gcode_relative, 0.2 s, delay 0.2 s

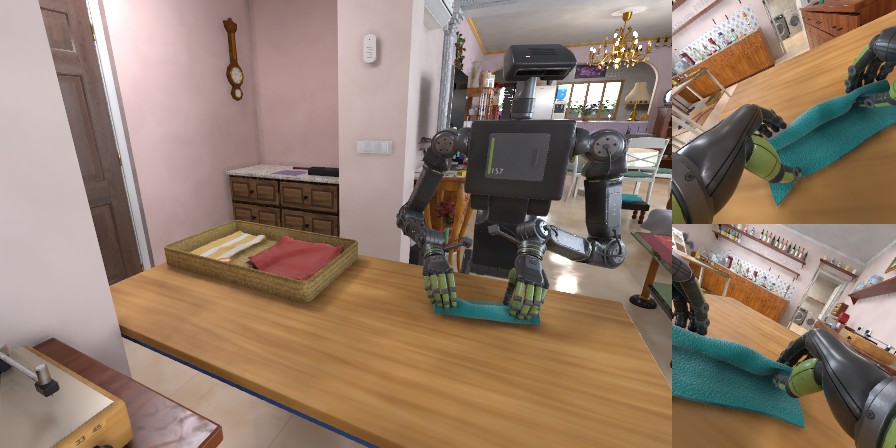R 473 -106 830, 47 34 -81, 83 14 54, 11, tips 15 33 125, 21 60 126, 4 59 126, -12 54 122, -28 56 110. L 412 35 825, 23 -20 -95, -96 -21 -19, 70, tips 16 -6 125, 21 -90 126, 4 -92 125, -13 -88 121, -27 -87 110. Base. Camera 1284 -21 1295, -85 -44 -31, -46 89 -1

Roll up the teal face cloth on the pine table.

T1 G91 G1 X-1.3 Y0.3 Z0.0 A0.0 B1.2 C1.0 S11.5
T1 M100 (thumb) -0.1 -2.9 0.6
T1 M100 (index) 0.1 1.9 0.1
T1 M100 (middle) 0.0 2.6 1.1
T1 M100 (ring) 0.0 3.4 0.1
T1 M100 (little) -1.1 2.5 0.0
T2 G91 G1 X-0.5 Y-0.1 Z-0.1 A0.0 B-1.0 C0.0 S66.5
T2 M100 (thumb) 1.1 -4.5 -0.1
T2 M100 (index) 0.0 2.4 0.9
T2 M100 (middle) 0.0 1.8 0.0
T2 M100 (ring) 0.0 1.4 0.0
